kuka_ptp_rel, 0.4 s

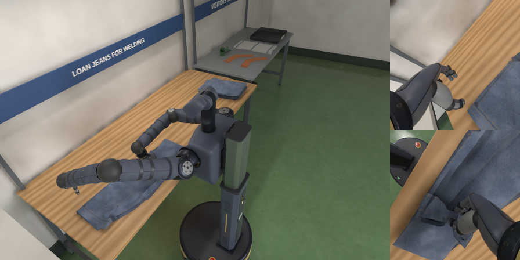R joints 84 -13 -96 77 86 -102 0, 389 80 57, 0 -81 -59, 0 59 -81, 6, tips 15 34 123, 21 54 126, 4 55 126, -13 57 123, -30 57 111. L joints -34 129 -5 80 2 31 113, 576 500 153, 8 -3 -100, -94 34 -9, 60, tips 15 -10 124, 24 -84 125, 6 -84 125, -10 -40 66, -21 -39 60. Torso joints 621. Base. Camera -436 824 1184, 44 -64 -63, -84 -54 -4

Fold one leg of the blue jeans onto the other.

R: PTP_REL {A1 -0.15, A2 0.28, A3 0.72, A4 0.45, A5 -0.36, A6 1.18, A7 0.13}
R: GRIP(47.1)
R: SET_thumb({thumb_x -0.6, thumb_y -16.0, thumb_z 3.2})
R: SET_index({index_x -0.3, index_y 14.7, index_z -0.2})
R: SET_middle({middle_x 0.2, middle_y 10.6, middle_z -1.3})
R: SET_ring({ring_x 1.0, ring_y 10.7, ring_z -1.5})
R: SET_little({little_x 2.2, little_y 10.5, little_z -1.4})
